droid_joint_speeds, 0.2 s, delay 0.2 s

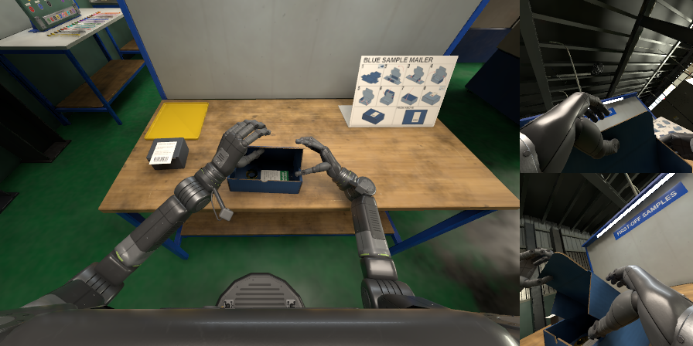R joints 11 12 4 85 117 -59 -42, 485 -132 975, 13 98 -14, 76 -1 66, 93, tips 15 -8 124, 21 101 125, 4 101 125, -13 101 122, -28 101 104. L joints 16 30 -38 119 21 5 11, 432 -7 1095, 65 -73 -21, -10 19 -98, 48, tips 15 -15 125, 21 -78 125, 4 -78 125, -12 -79 122, -28 -80 109. Torso joints 341. Base. Head 0 52. Camera 72 0 1426, 61 0 -79, 0 -100 0

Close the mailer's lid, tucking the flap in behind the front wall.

[0.01, -0.01, 0.00, -0.04, 0.00, -0.02, -0.03, 0.03, 0.000, 0.000, 0.000, 0.000, 0.000, 0.000, 0.000, 0.000, 0.000, 0.000, 0.000, 0.000, 0.000, 0.000, 0.000, -0.39, 0.07, 0.06, 0.22, -0.09, 0.10, -0.11, 0.51, 0.000, 0.000, 0.000, 0.000, 0.000, 0.000, 0.000, 0.000, 0.000, 0.000, 0.000, 0.000, 0.000, 0.000, 0.000, 0.000, 0.000, 0.000, 0.00, 0.00, 0.00]
